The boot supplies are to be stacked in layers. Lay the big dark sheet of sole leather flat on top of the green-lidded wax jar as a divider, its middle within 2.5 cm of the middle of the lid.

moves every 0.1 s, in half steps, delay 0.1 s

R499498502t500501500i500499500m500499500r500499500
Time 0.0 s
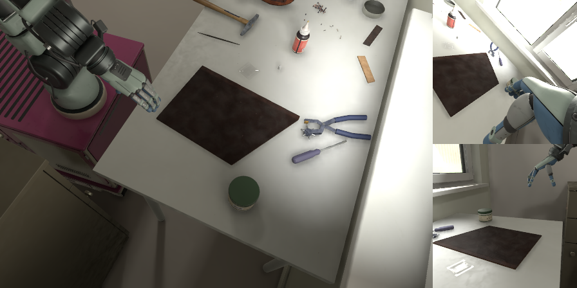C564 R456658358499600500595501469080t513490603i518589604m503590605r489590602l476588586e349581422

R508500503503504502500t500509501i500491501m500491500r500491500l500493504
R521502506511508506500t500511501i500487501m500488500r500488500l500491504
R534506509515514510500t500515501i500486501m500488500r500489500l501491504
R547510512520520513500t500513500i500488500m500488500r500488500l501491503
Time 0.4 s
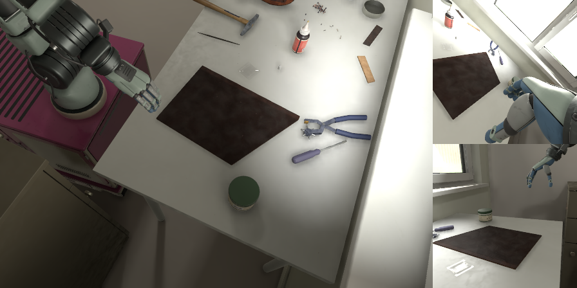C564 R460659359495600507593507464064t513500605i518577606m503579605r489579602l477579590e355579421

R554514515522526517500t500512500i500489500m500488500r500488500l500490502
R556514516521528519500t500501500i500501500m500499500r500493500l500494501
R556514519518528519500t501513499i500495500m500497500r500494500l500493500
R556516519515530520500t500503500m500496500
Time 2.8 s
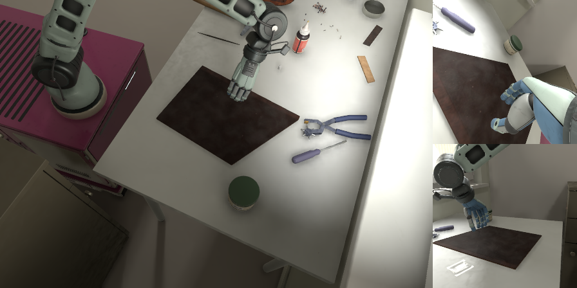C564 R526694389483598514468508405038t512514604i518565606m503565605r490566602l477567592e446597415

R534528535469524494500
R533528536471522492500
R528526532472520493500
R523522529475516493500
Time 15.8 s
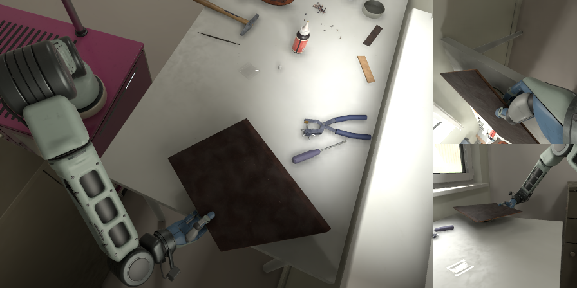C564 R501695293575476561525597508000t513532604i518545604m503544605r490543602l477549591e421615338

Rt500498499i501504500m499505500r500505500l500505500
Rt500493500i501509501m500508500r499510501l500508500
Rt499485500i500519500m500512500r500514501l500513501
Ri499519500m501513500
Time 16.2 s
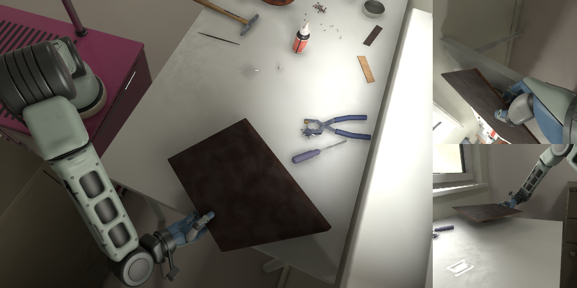C564 R501695293575475561525596508012t513527604i520552605m501551605r489551602l477555591e421615337

Ri498510500m502511500r501509500l500508500
Rt500496500i498501500r500507500l500504500
hold
hold
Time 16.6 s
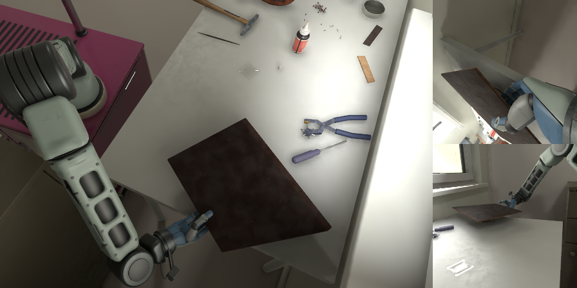C564 R501695293575475561525596508036t513515604i518566605m503563605r490562602l477565592e421615337

hold
hold
R496496499
R488496493499500502500
R475496483498500503500
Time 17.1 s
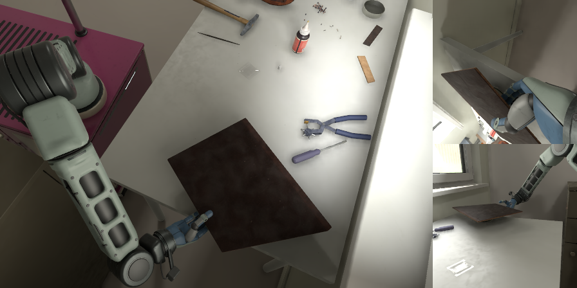C564 R500695292575475561525596508037t513515604i517564605m503564605r489565602l477566592e420615337

R464494474496500505500
R456492468496500505500
R450490460493500505500
R447486458492500507500
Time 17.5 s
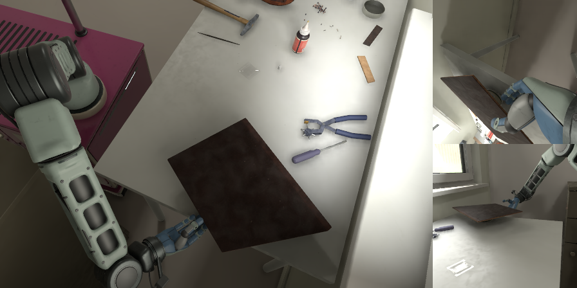C564 R492694286576480562522597505037t513515604i517564605m503564605r489565602l477566592e417615336

R446476459493500509500
R455470467494500508500
R466470475495500506500
R482480488
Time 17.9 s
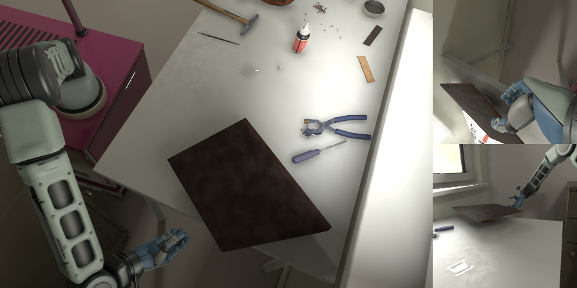C564 R482690277577487563516599500037t513515604i517564605m503564605r489565602l477566592e414613336

R492488497499500502500
R499494502
hold
hold
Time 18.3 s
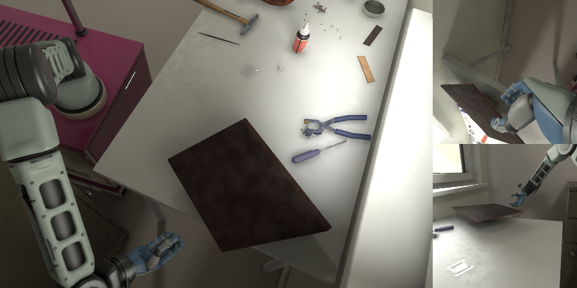C564 R480688276577489563515599500037t513515604i517564605m503564605r489565602l477566592e413613336

hold
hold
hold
hold
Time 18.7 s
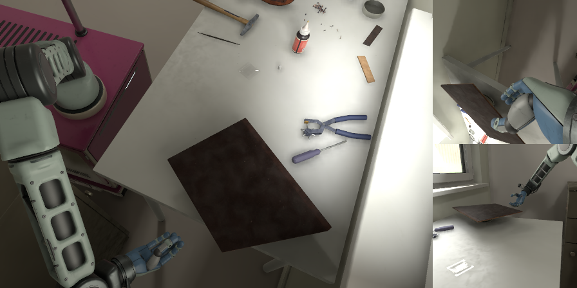C564 R480688276577489563515599500037t513515604i517564605m503564605r489565602l477566592e413613336

hold
hold
hold
hold
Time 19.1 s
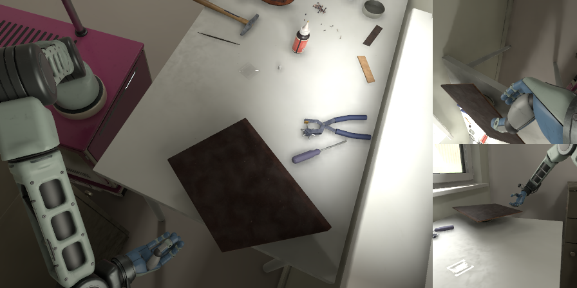C564 R480688276577489563515599500037t513515604i517564605m503564605r489565602l477566592e413613336

done
